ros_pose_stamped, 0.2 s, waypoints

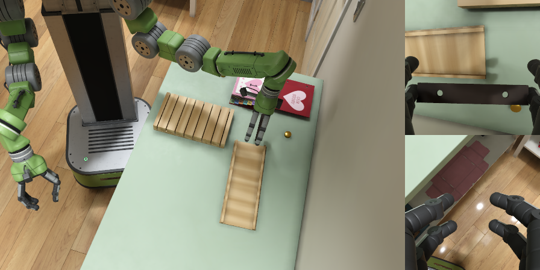R 620 -113 119, 53 18 -83, 32 -95 0, 40, tips 19 -28 146, 18 28 147, -18 28 146, -18 -28 147. L 441 574 127, 18 -15 -97, -88 42 -23, 125, tips 19 71 147, 18 -70 147, -18 -74 145, -18 75 145. Base. Camera 1104 228 1219, -51 12 -85, 15 99 6
right_pose: {position: {x: 0.6197, y: -0.1134, z: 0.1189}, orientation: {x: -0.944, y: -0.156, z: -0.288, w: 0.048}}
right_gripper: {position: 0.0401}
right_thumb: {thumb_x: 0.0186, thumb_y: -0.0282, thumb_z: 0.1465}
right_index: {index_x: 0.0184, index_y: 0.0279, index_z: 0.1465}
right_middle: {middle_x: -0.0184, middle_y: 0.0280, middle_z: 0.1463}
right_ring: {ring_x: -0.0184, ring_y: -0.0280, ring_z: 0.1466}
left_pose: {position: {x: 0.4408, y: 0.5743, z: 0.1271}, orientation: {x: -0.527, y: 0.842, z: -0.111, w: 0.040}}
left_gripper: {position: 0.1252}
left_thumb: {thumb_x: 0.0185, thumb_y: 0.0712, thumb_z: 0.1466}
left_index: {index_x: 0.0184, index_y: -0.0700, index_z: 0.1471}
left_middle: {middle_x: -0.0184, middle_y: -0.0739, middle_z: 0.1454}
left_ring: {ring_x: -0.0184, ring_y: 0.0747, ring_z: 0.1446}
base: {forward: 0.0000, left: 0.0000, turn_left: 0.000}

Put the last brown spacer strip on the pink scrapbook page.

right_pose: {position: {x: 0.6202, y: -0.1131, z: 0.1184}, orientation: {x: -0.944, y: -0.156, z: -0.287, w: 0.048}}
right_gripper: {position: 0.0405}
right_index: {index_x: 0.0184, index_y: 0.0280, index_z: 0.1465}
right_middle: {middle_x: -0.0184, middle_y: 0.0286, middle_z: 0.1472}
right_ring: {ring_x: -0.0184, ring_y: -0.0286, ring_z: 0.1467}
left_pose: {position: {x: 0.3275, y: 0.6152, z: 0.1193}, orientation: {x: -0.248, y: 0.969, z: -0.014, w: -0.021}}
left_gripper: {position: 0.1254}
left_thumb: {thumb_x: 0.0185, thumb_y: 0.0716, thumb_z: 0.1467}
left_index: {index_x: 0.0184, index_y: -0.0703, index_z: 0.1470}
left_middle: {middle_x: -0.0184, middle_y: -0.0611, middle_z: 0.1492}
left_ring: {ring_x: -0.0184, ring_y: 0.0612, ring_z: 0.1497}
base: {forward: -0.0004, left: 0.0003, turn_left: -0.001}
